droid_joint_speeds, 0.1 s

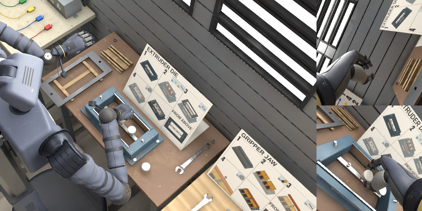R joints 19 25 -52 122 6 -85 45, 426 -36 923, 0 1 -100, 97 24 0, 31, tips 15 23 124, 24 69 125, 6 69 125, -10 41 57, -22 41 52. L joints 61 78 -102 128 -47 -56 91, 518 317 1053, 79 21 -58, -60 43 -67, 20, tips 15 -29 124, 21 -64 125, 4 -64 125, -12 -65 121, -28 -66 109. Torso joints 801. Base. Camera -118 -780 2677, 36 34 -87, 76 -65 6

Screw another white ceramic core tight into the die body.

[-0.12, -0.41, 0.01, -0.13, -0.69, -0.62, 0.66, 0.84, -0.006, -0.052, 0.015, 0.009, 0.037, 0.006, 0.003, 0.035, 0.014, 0.000, 0.000, 0.000, 0.000, 0.000, 0.000, 0.00, -0.01, 0.00, 0.02, 0.01, -0.02, -0.03, 0.79, 0.000, 0.000, 0.000, 0.000, 0.000, 0.000, 0.000, 0.000, 0.000, 0.000, 0.000, 0.000, 0.000, 0.000, 0.000, 0.000, 0.000, 0.000, 0.00]
